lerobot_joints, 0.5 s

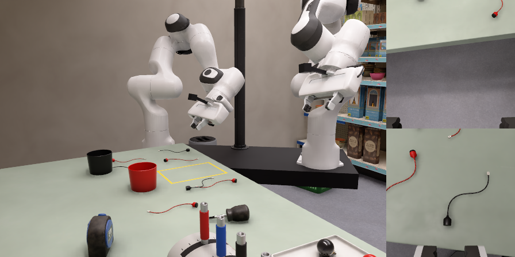R joints 0 -45 77 161 -1 51 -70, 275 -122 944, 52 -53 -67, -71 -70 0, 22. L joints 11 -19 -4 149 51 25 85, 546 292 1064, 47 -41 -78, -81 -56 -19, 80. Camera 1581 180 1223, -95 -23 -21, -23 97 -3
{"right_j1.pos": -0.1, "right_j2.pos": -45.3, "right_j3.pos": 76.7, "right_j4.pos": 161.3, "right_j5.pos": -1.4, "right_j6.pos": 51.4, "right_j7.pos": -69.9, "right_grip.pos": 27, "left_j1.pos": 11.4, "left_j2.pos": -18.9, "left_j3.pos": -4.4, "left_j4.pos": 149.2, "left_j5.pos": 51.5, "left_j6.pos": 25.0, "left_j7.pos": 84.9, "left_grip.pos": 100}

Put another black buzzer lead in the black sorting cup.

{"right_j1.pos": -7.4, "right_j2.pos": -43.2, "right_j3.pos": 81.1, "right_j4.pos": 164.0, "right_j5.pos": -3.4, "right_j6.pos": 43.3, "right_j7.pos": -68.5, "right_grip.pos": 27, "left_j1.pos": 11.4, "left_j2.pos": -18.9, "left_j3.pos": -4.4, "left_j4.pos": 149.1, "left_j5.pos": 51.5, "left_j6.pos": 25.0, "left_j7.pos": 84.9, "left_grip.pos": 100}
